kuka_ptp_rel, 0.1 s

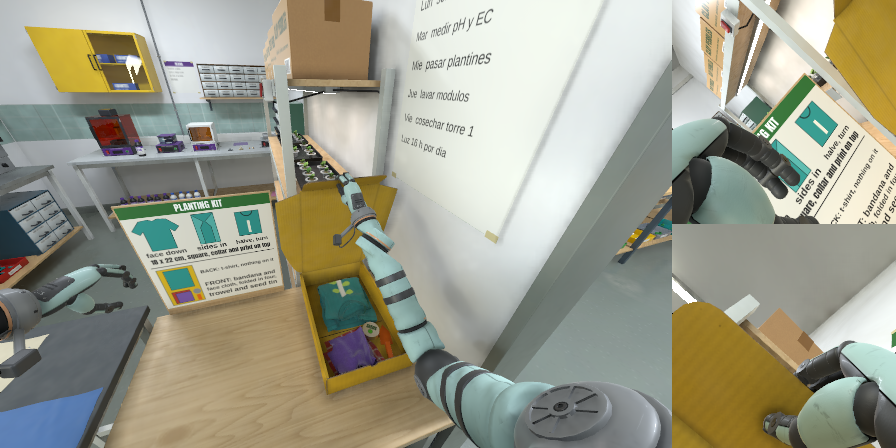R joints 29 18 10 98 -17 -8 35, 621 -325 1292, 99 -5 -10, 9 -2 100, 1, tips 13 41 102, 18 57 104, 3 52 105. L joints 60 76 -55 114 69 -29 38, 524 176 1200, 39 -31 -87, -68 53 -50, 25, tips 13 -21 104, 18 -58 105, 4 -58 105. Torso joints 379. Base. Head -27 30. Camera 81 -40 1534, 76 -39 -52, -45 -89 1

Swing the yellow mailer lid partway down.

R: PTP_REL {A1 -0.27, A2 -1.13, A3 0.92, A4 -0.70, A5 -1.51, A6 3.33, A7 -1.38}
R: GRIP(0.0)
R: SET_thumb({thumb_x -0.6, thumb_y -1.0, thumb_z 0.5})
R: SET_middle({middle_x 0.5, middle_y -0.5, middle_z -0.9})
L: GRIP(24.8)
